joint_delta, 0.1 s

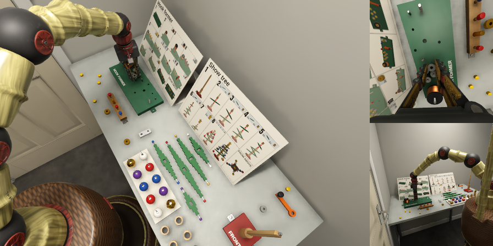R joints -32 42 23 64 0 51 -38, 642 389 69, 0 0 -100, -94 34 0, 21. Torso joints 244. Base. Camera 350 -272 877, 32 33 -89, 73 -69 1

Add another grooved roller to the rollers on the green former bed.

R501501501500500498499479 B500500500
